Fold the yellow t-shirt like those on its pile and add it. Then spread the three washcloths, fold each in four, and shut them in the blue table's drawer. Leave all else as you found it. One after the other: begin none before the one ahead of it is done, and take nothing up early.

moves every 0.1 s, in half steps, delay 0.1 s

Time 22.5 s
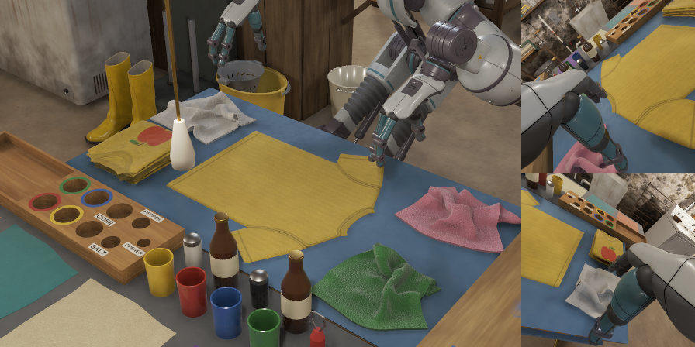C533 R482703708500600500421500438119t521486652i530630654m506630655e427656812 L570715606499600500579501561119t521513652i530370654m506370654e676723664

hold
R498500494t500501500i500499500m500499500 L494500498t500499500i500501500m500501500
R494500482t500501500i500499500 L486500492t500499500i500501500
R489502470500498500500t501500500i500498501m501500500 L474500485500498500500t500498501i500502501m500502500
R485504458t500503501i500498501m500499500 L464502481t500497501i500502501m500501500
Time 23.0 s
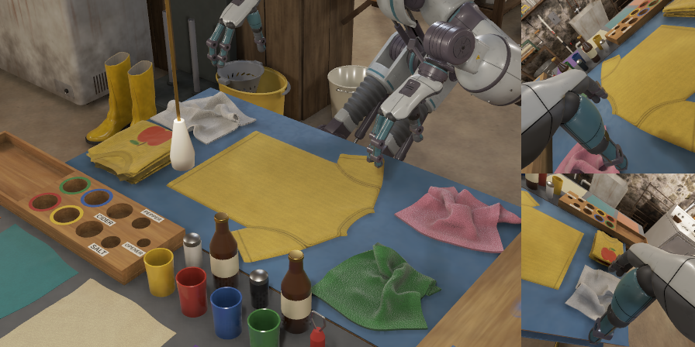C533 R481703705500600501422500438119t521487652i530628654m506630654e427656810 L567715604500600500579500561119t521512652i530372654m506371654e676720662

R481504452500498500500t500504501i500496501m500496500 L456502479500496500500t500496501i500504501m500503500
R479502448500496500500i500498500m499500500 L455500475t500495501m500501500
R479504446t500510502i500495501m500498500e507498472 L453500475t500489503i500506502m500503501
R479506446498498500500t500502500i500499500m500498500 L453500475500496502500t500498500i500501500m500503500
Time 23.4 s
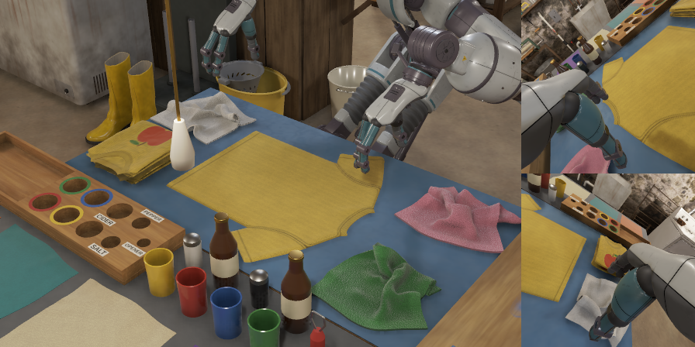C533 R477704694500600501423501436113t522493653i530624655m506628655e428657803 L558716599500600500578500563111t521506654i530376655m506373655e673709656

R479506448498496500500t500504500i500496500m500495500 L453500475t500499500i500503500m500505500
R479508450m500495500 L453500477498498502500t500502499i500501499
R483508456498498502500t500504500i500497500m500495500 L456500481498498502500i500502499m500505500
R487506468i500496500m500495500 L468500485500498502500i500503499m500505500
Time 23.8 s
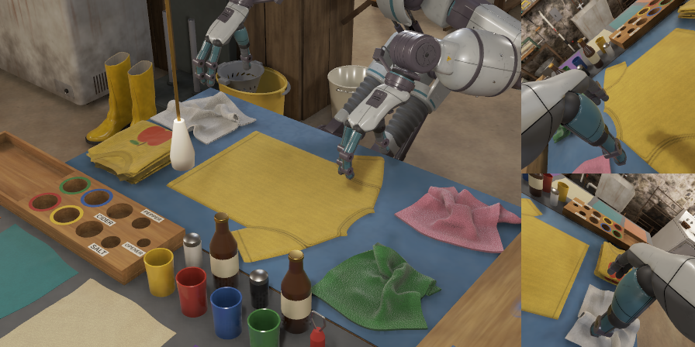C533 R473706683500600501424501435103t522497653i530620655m506622654e430659797 L548716594501600500576500565105t522504654i530380655m506378655e672691650

R491504476498498500500i500497500m500495500 L480500486500498502500t500499499i500503500m500505500e492450490
R492504478t500506500i500497500m500498500 L482500488500498502500t500497499i500502500e488490492
R491504476498498500500t500513501i500493501m500496500 L476500487500498502500i500503500m500503500e472528487
R485508466t499501500i500498500 L464504481t500496500i500503500m500503500e448566481
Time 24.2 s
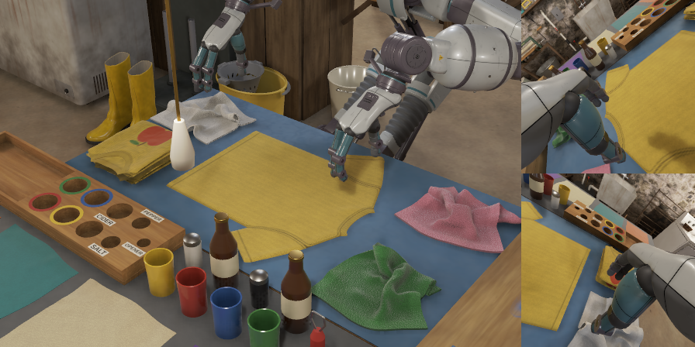C533 R471707677500600501425501434092t522504654i530615655m506618654e431660794 L544716591500600500575500566098t522502653i530383655m506383655e668688647

R481510454500498500500t500501500i500499500 L455502477498498500500t500494501i500504501m500503500
R479514450500496500500t500508500i500495500m500495500 L453502475498496500500t500484501i500510501m500506500
R479512452t500500499i500500499m500497500e509504476 L455500475500496500500t500497500i500503500m500503500
R479510456498498500500t500500499i500498499m500495500e511504472 L457500475500496500500t500499499i500501499m500504500
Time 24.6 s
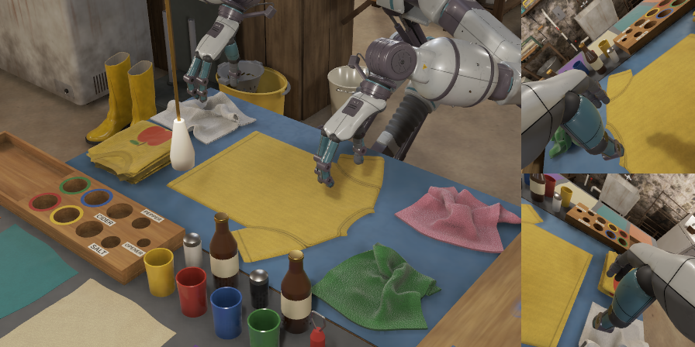C533 R467709668500600501426501432082t522509654i530611655m506613654e432661790 L536716586500600500574500567082t522492654i530391656m506388655e657700644

R481510456498496502500t500499499i500498499m500495500e511506472 L457500475t500500499i500501499m500504500
R481514456t500501500i500499500m500499500e511510472 L455502475498498500500t500500499i500499500m500501500
R479514454498498500500t500509500i500494500m500498500e511510474 L455502475498496500500t500492500i500505500m500503500
R479514456498498500500t500502500i500497500m500498500e511512474 L457502475498496500500t500498500i500502500
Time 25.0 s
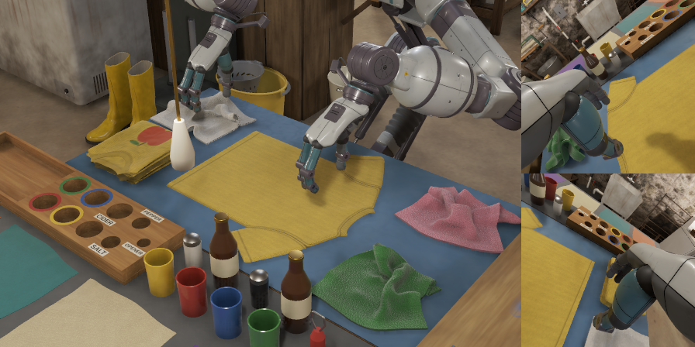C533 R463712657500600501428501431079t522510653i530609654m506609654e435663782 L525717580500600501572499569080t522492653i530391655m506391655e640708639

R481514456498496500500t500504500i500494500m500495500e511510476 L459502475498496500500t500495500i500504500m500505500
R481514458i500496500m500495500 L459502475t500497500i500505500m500505500
R479514458498498500500t500504500i500494500m500495500 L459502475498498500500t500495500m500505500
R479516460498496502500m500495500 L459508475498496500500i500505500m500505500
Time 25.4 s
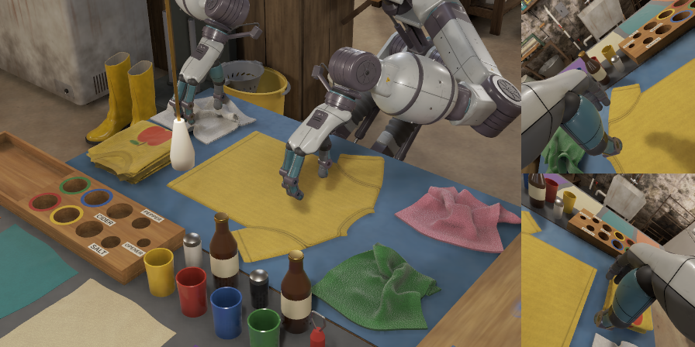C533 R459715649501600500429501429070t522513653i530603654m506604654e438664778 L517717575500600500571500571070t522487653i530396655m506396655e631710638

R479518460t500504500i500495500m500495500 L459510475t500497500i500502500m500501500
R481520460500498500500t500504500i500496500m500495500 L459512475t500488499i500508499m500504499
R481522462500498500500t500504500m500499500 L461516475500498500500t499498500i500503500m500503500
R483522462498496500500t500513499i500492499m500496499e515508474 L461520475500496500500t499497500i500505500m500505500
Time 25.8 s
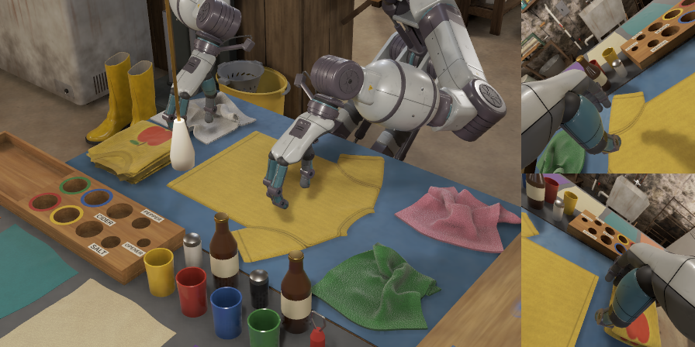C533 R454719638501600501431501428059t522518653i530597654m506598655e442669770 L507720569501600501569499572055t522478653i530404654m506401654e617713636

R481524462t500501500i500497500m500497500 L461520475498496502500t500498500i500504500m500504500
R481524464498498502500t500502500i500496500m500495500 L461522475t500497500m500505500
R481526464498498502500t500501501i500497501m500496501 L463526475498498500500t500497500i500505500m500505500
R483526464t500503500m500495500 L461526475498496500500t500497500m500505500
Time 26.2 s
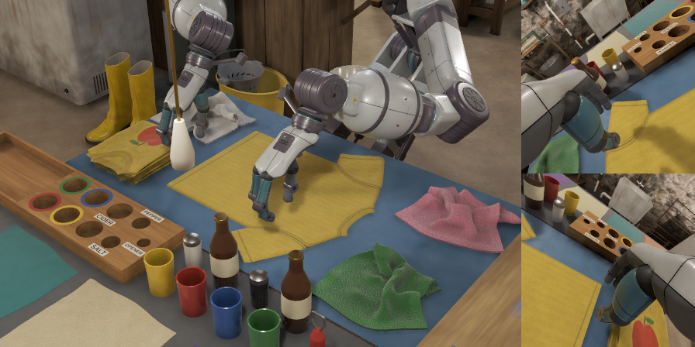C533 R450724630500600500432500426049t522523653i529592654m506594654e446671764 L499725563500600501568499574049t521477653i529408654m506407654e607714636

R481528466500498500500t500504500i500496500m500495500 L463526475t500497500i500504500m500505500
R483526468500496500500t500502500i500498500m500499500 L464524477t500497500i500503500m500504500
R485524472t500508499i500495499m500498499 L468522479498498500500t500497500i500504500m500504500
R488518478t500501500i500498500m500498500 L476518483t500497500
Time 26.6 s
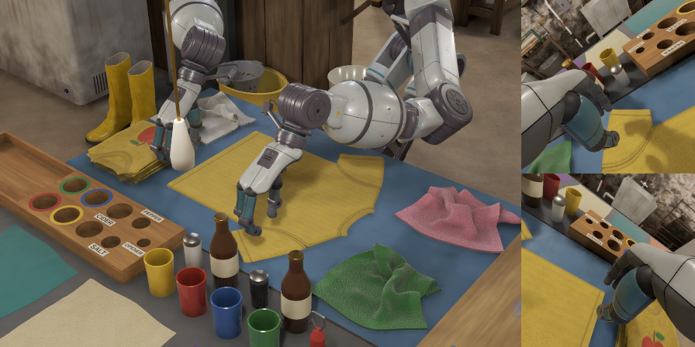C533 R447730623501600501434501425041t522528653i529588654m506590654e450675758 L491730558500600500566499575041t522474653i529412654m506412654e598714637

R490514486498498502500i501500500m500499500 L482512490500498500500t500498500i500501500m500501500
R496506492t500508498i500495499m500497499 L492504494t500492499i500505499m500503499
R500502498t500501500i500499500m500499500e500494500 Lt500500501i501500500m499500500
Rt500503500i500498500 L500500500498500502500t500499500i500501500m500501500
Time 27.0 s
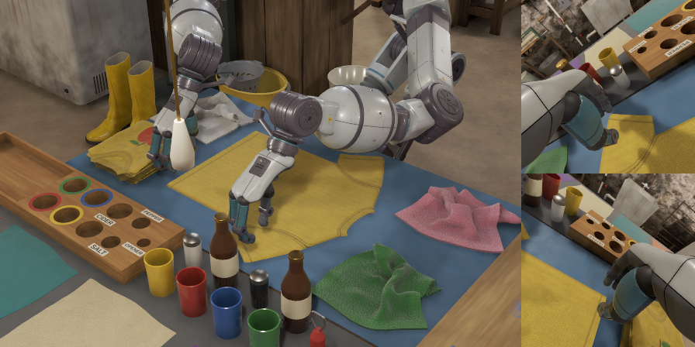C533 R446732621500600500435500424033t522532652i530584654m506588654e451677757 L489732556501600501566499575033t522469653i529416654m506415654e595714637

Rt500508499i500495499m500497500 Lt500502501i500498501m500499501
Rt500499500i500501500m499500500
R500502500t500496501i500503501m500499501 L500502500i500499500
R500508500 L500508500
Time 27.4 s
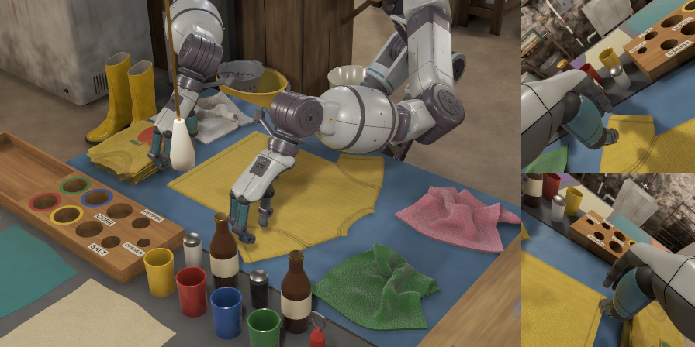C533 R446732621500600500435500424029t522535652i530583654m506586654e451676757 L489732556500600500566500575036t521470654i530414655m506414655e595714637

R502514500 L500514500
R502520498 L498522498
R502526498 L498526498
R502528500 L498526500e504504500
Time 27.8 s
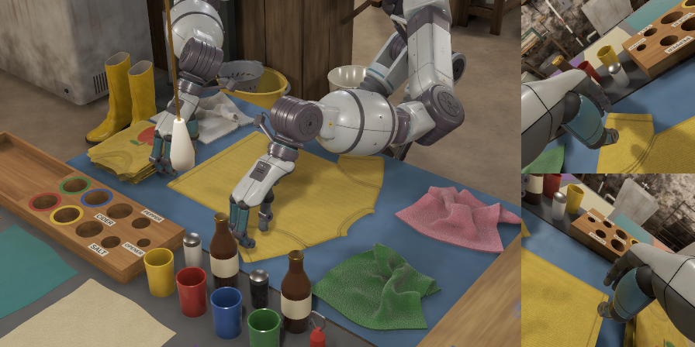C533 R446736621500600500435500424036t522530654i530586655m506586655e451678757 L489736556500600500566500575036t521470654i530414654m506414655e595716638

R502526500 L498524500
R500520500 L500520500
R500516500 L500518500
R500510500 L498510498
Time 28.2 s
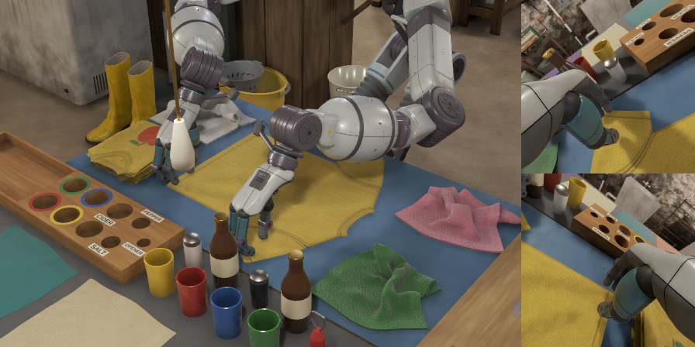C533 R446741621500600500435500424036t522530654i530586655m506586655e451681757 L489741556500600500566500575036t521470654i530414654m506414655e596717638

hold
hold
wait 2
R500502500 L500502500
R500506500 L500506500
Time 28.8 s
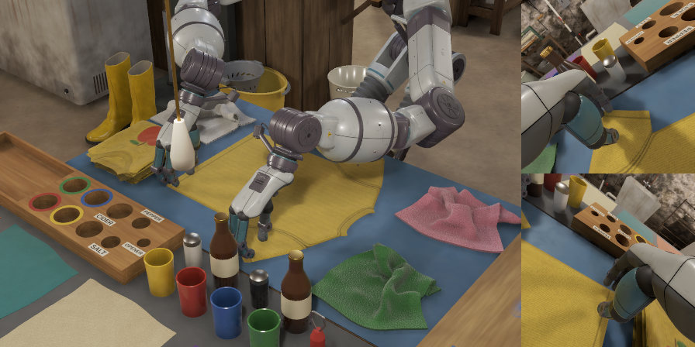C533 R446741621500600500435500424036t522530654i530586655m506586655e452681757 L488741555500600500566500575036t521470654i530414654m506414655e596718638

R500508500 L500508500
R500508500 L500508500
R500506500 L500506500
R500506500 L500506500
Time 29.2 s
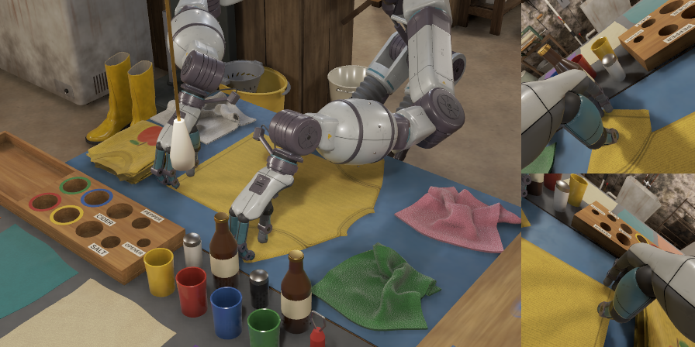C533 R446743621500600500435500424036t522530654i530586655m506586655e452682757 L488743555500600500566500575036t521470654i530414654m506414655e596718639

hold
hold
Lt500500499
R502502500 L500504500
R502504502 L500506500
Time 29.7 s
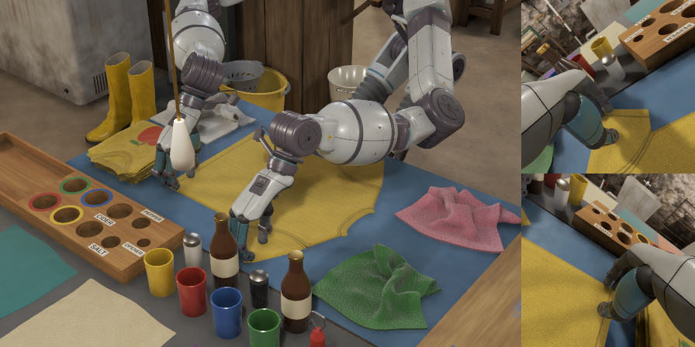C533 R446743621500600500435500424036t522530654i530586655m506586655e452682757 L488743556500600500566500575036t521470653i530414654m506414655e596718639

R502508502
R500508500 L500506500
R500508500 L500508500
R500508500m500500499 L500508500502500498500i500499501
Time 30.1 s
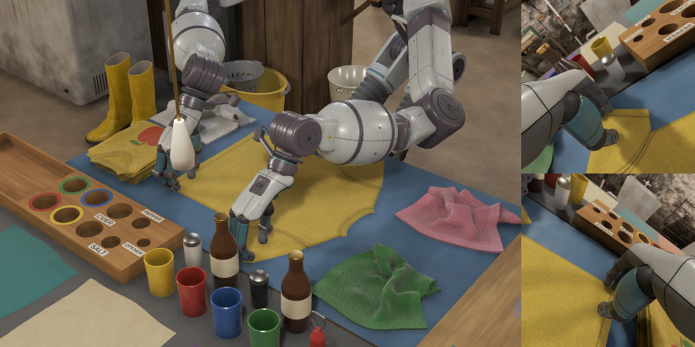C533 R447744621500600500435500424035t522530653i530586655m506586655e451683757 L488743556499600499566501575036t521470653i530414654m506414655e596719639

R500510500 Lt500500501
hold
R500508498 L500510500i501500500m500500499
Rt499498500
Ri500500499
Rt500499500i500498500 Lt500499500i500501500m500499501
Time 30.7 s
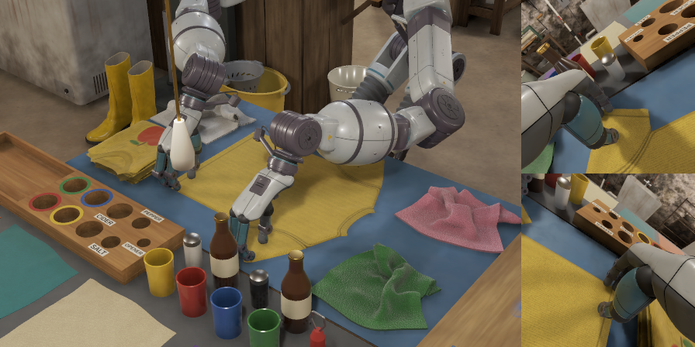C533 R447744621500600500435500424035t521530653i530586654m506586654e452683757 L489743556500600500565500576036t521470654i530414655m506414654e596718639

R500510500t500501500 L500510500t500498500
Rt501507499i500495499m500498500 L502510500t500494499i500504499m500501500
R502510502t501515497i500490498m500495499 L502510502t501485497i500510498m500504499
R502508502t502524494i500485496m500492498 L502510502t502478494i499515497m500508498
R502508502t502523493i500486496m500492498 L502510502t502477493i499515496m500508498
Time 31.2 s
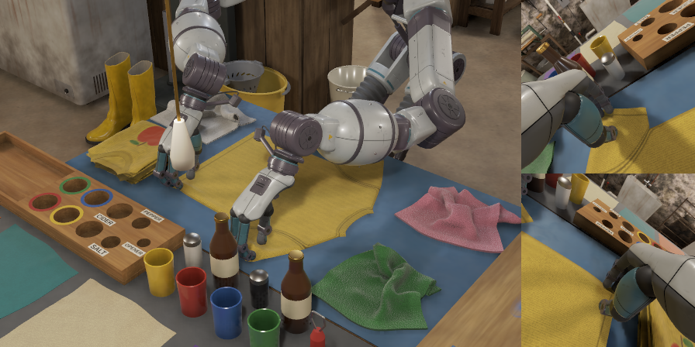C533 R447745622500600500435500424015t522544651i530576653m506581653e451683757 L489743556500600500566500576016t522457651i530423653m506417654e597719639

Rt502517494i500489496m500493498 L502508502t502483494i500512497m500508498
R502506502t501510497i500492498m500495499 L504506502t501489497i500508498m500506499
R502506502t501508498 L504506502t501491497
R502506502t501510497i499490498m500497500 L502508504t501490496i500509497m500503499
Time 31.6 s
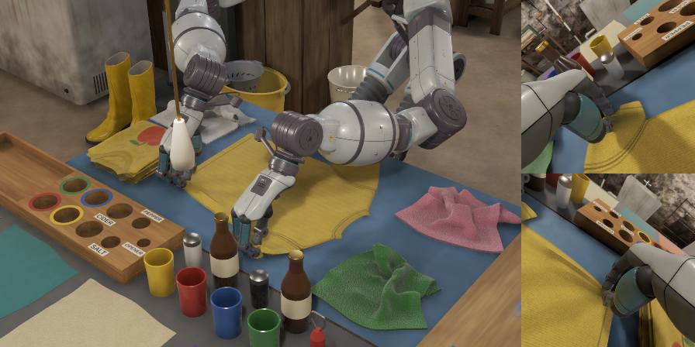C533 R448745622500600499435499424000t523552649i530572652m506574651e451684758 L489744557500600500566500575000t523447649i530428652m506426652e597719639

R502508502t501511497i499489497m500496500 L502510502t500491497i500510497m500503500
R502510504t501512496i499488497m500496500 L502510502t501489496i500511497m500503500
R502510504i500487496m500496499 L502510502i499512497m500503500
Rt502514495i500486496m500495499 L504510502t501487495i499513496m500503499
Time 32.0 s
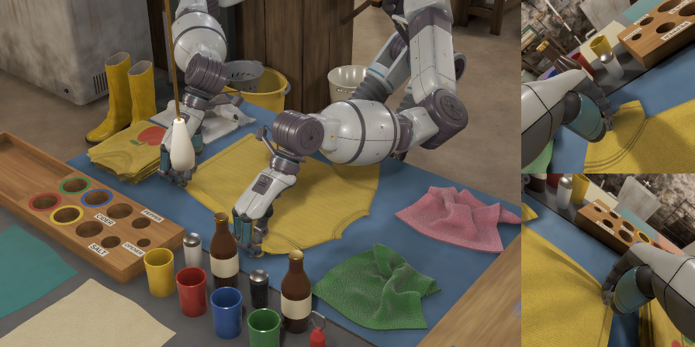C533 R448745623500600499435499424000t522552650i529572653m506572652e450684758 L490743557500600500566500576000t523447649i530428653m506429652e598719639

R500510502i500486495 L504512502t501486495i499513495m500503499
R502510502t502515494i499485495m500495499 L504512502i500514495
R502510504t502516493i499484494m500495498 Lt501485494m500502500
R502510504502502498500 L504510500i500515495m500502500
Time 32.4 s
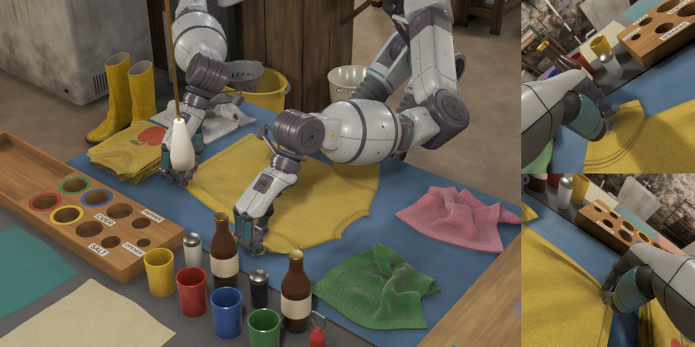C533 R449745623500600499435499424000t522552650i529571654m506571653e450684759 L490743558499600500566500576000t523446649i530428653m506431651e599720639

Rt502517493m500495498 L504510502
R500510502 Lt502485494
Li500516495m500502500
Rm501495498 Lt502484494
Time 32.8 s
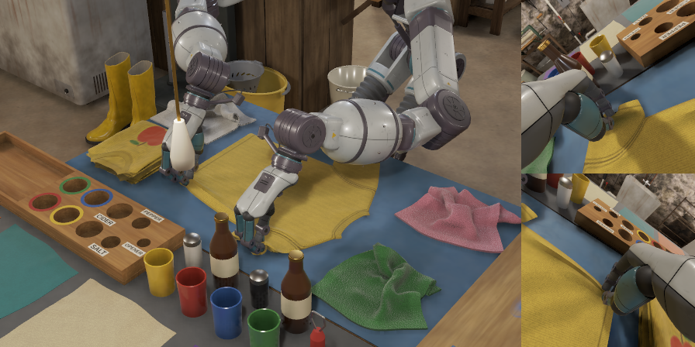C533 R449745624500600499434500425000t522552650i529571654m505570653e450684759 L491743558500600500566500576000t523446650i530429654m506432651e600720639

hold
Lt502483493i499516494m500502499
Lt502482493i499517494m500503499
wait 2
R500510500 L500510500t502481492
R500508500 L502504502500500500500i498518493m501503499
R500506500500498502500 L504496504498500500500
